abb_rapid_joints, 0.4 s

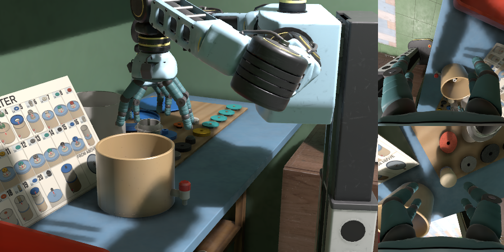R joints 82 49 -81 119 -94 94 25, 408 -150 174, 0 1 -100, -72 -69 -1, 83, tips 18 -50 131, 19 49 131, -19 50 131, -19 -50 131. L joints 136 81 -112 132 -69 102 49, 329 285 297, 0 -1 -100, 100 -5 0, 112, tips 18 66 131, 19 -66 131, -19 -66 131, -19 66 131. Torso joints 771. Base. Camera 182 1366 640, 7 -95 -31, -100 -8 1
T_ROB_R: MoveAbsJ [81.5,49.2,-81.5,118.7,-94.0,93.9,25.3], vmax, fine, tool0;
T_ROB_R: g_MoveTo 82.8;
T_ROB_R: Set_thumb [18.2,-49.6,131.2];
T_ROB_R: Set_index [18.6,49.4,131.0];
T_ROB_R: Set_middle [-18.6,50.1,130.9];
T_ROB_R: Set_ring [-18.6,-50.0,131.3];
T_ROB_L: MoveAbsJ [136.2,80.8,-112.2,132.2,-68.6,102.3,49.4], vmax, fine, tool0;
T_ROB_L: g_MoveTo 111.7;
T_ROB_L: Set_thumb [18.3,65.9,130.7];
T_ROB_L: Set_index [18.6,-66.2,131.0];
T_ROB_L: Set_middle [-18.6,-66.2,131.1];
T_ROB_L: Set_ring [-18.6,65.9,131.2];
Set_torso [770.7];
Set_base [0.0,0.0,0.0];

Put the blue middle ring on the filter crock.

T_ROB_R: MoveAbsJ [77.5,69.9,-80.8,119.5,-95.1,89.7,12.1], vmax, fine, tool0;
T_ROB_R: g_MoveTo 83.0;
T_ROB_R: Set_thumb [18.2,-49.8,131.1];
T_ROB_R: Set_index [18.6,49.8,130.9];
T_ROB_R: Set_middle [-18.6,50.1,130.7];
T_ROB_R: Set_ring [-18.6,-49.6,131.0];
T_ROB_L: MoveAbsJ [136.2,80.6,-112.3,132.2,-68.6,102.3,49.4], vmax, fine, tool0;
T_ROB_L: Set_index [18.6,-66.6,131.1];
T_ROB_L: Set_middle [-18.6,-65.9,131.2];
T_ROB_L: Set_ring [-18.6,66.2,131.5];
Set_base [-0.2,0.2,0.0];
